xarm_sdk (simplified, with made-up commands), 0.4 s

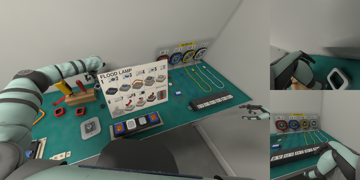R 359 -588 111, 22 66 -72, 95 -31 0, 34, tips 13 7 104, 12 70 105, 5 37 62. L 554 372 85, -16 3 -99, -19 -98 0, 40, tips 13 -3 104, 13 -75 105, 5 -36 62. Base. Camera 116 4 597, 59 5 -80, 7 -100 -1
right.set_servo_cartesian([358.9, -587.8, 110.6, 179.9, -44.0, 71.8])
right.set_gripper_position(356)
right.move_thumb(12.7, 7.4, 104.3)
right.move_index(12.4, 70.5, 105.2)
right.move_middle(5.4, 36.9, 62.1)
left.set_servo_cartesian([554.4, 372.2, 85.0, 179.8, 9.2, -11.1])
left.set_gripper_position(426)
left.move_thumb(13.0, -2.9, 104.3)
left.move_index(13.0, -75.5, 104.8)
left.move_middle(5.3, -36.4, 62.0)
base.move(0.0, 0.0, 0.0)

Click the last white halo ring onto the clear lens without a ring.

right.set_servo_cartesian([359.2, -588.0, 110.3, 179.8, -43.9, 71.9])
right.move_thumb(12.8, 7.5, 104.4)
right.move_index(12.4, 70.7, 105.3)
right.move_middle(5.5, 36.7, 61.5)
left.set_servo_cartesian([557.2, 347.1, 48.9, 179.9, 9.2, -11.1])
left.set_gripper_position(425)
left.move_thumb(13.0, -3.3, 104.3)
left.move_index(13.1, -75.3, 104.8)
left.move_middle(5.3, -36.6, 61.7)
base.move(-0.1, -0.1, 0.0)
